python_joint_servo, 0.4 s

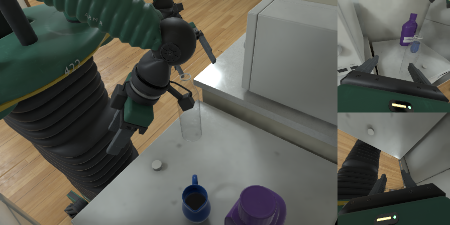R joints -16 52 9 71 -15 93 -14, 452 -96 273, -47 -36 -81, 65 -76 -4, 50. L joints 65 53 11 137 98 55 -19, 421 286 197, 77 -45 -45, -55 -83 -13, 100. Torso joints 812. Camera 799 -276 695, -49 51 -71, 80 58 -14
right.servo_j([-0.275, 0.912, 0.151, 1.240, -0.269, 1.616, -0.244])
right.gripper.move(0.050)
left.servo_j([1.131, 0.917, 0.198, 2.384, 1.719, 0.966, -0.334])
left.gripper.move(0.100)
torso.move(0.812)

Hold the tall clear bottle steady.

right.servo_j([-0.389, 1.035, 0.199, 1.241, -0.570, 1.318, -0.595])
left.servo_j([1.047, 1.071, 0.202, 2.391, 1.915, 0.907, -0.495])
